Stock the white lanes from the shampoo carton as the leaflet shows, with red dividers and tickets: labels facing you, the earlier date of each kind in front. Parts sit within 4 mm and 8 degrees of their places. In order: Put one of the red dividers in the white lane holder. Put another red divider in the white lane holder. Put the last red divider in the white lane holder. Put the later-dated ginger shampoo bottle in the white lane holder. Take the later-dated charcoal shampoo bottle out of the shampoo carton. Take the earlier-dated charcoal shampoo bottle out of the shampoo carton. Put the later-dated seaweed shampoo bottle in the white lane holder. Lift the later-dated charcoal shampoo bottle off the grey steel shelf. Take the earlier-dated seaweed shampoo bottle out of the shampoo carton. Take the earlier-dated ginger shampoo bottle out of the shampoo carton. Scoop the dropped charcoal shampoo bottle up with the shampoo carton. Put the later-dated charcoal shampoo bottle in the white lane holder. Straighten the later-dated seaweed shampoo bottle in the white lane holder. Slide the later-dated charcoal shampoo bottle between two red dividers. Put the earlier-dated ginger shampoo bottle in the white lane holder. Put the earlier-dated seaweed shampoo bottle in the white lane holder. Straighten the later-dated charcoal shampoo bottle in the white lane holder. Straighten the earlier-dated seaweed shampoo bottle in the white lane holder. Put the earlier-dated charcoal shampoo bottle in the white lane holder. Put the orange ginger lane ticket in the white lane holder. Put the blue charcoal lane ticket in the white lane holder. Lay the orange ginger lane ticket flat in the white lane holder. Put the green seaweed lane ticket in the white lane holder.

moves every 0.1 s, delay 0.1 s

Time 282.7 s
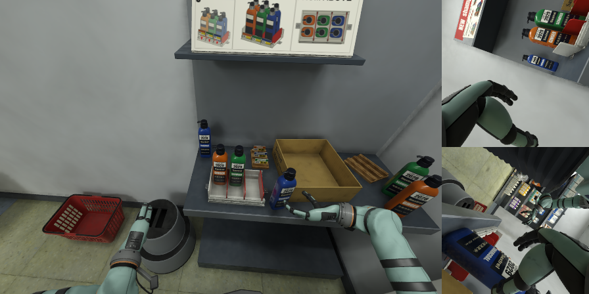C542 R562623325455525586411500454071t513497604i518581606m504581605e600616228 L442630310471566569478566428065t512500604i518422605m503422605e380593244 E489538

R496504506
R492509511
R491511515
R491511516t500503500i500498500m500497500
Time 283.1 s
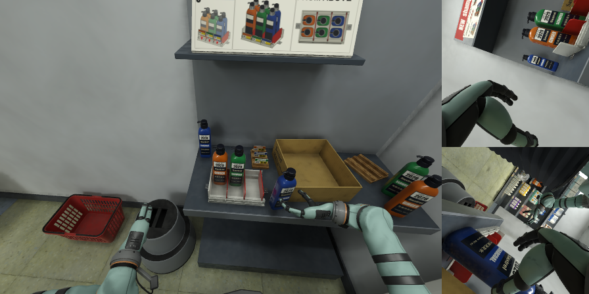C542 R560627329455525586412500453071t513497604i518581606m504581605e598617231 L442630310471566569478566428065t512500604i518422605m503422605e380593245 E489538

R493509513t500505500i500496500m500495500
R495506509t500505500
R497502504t500505500i500497500m500495500
R499499500t500505500i500497500m500495500
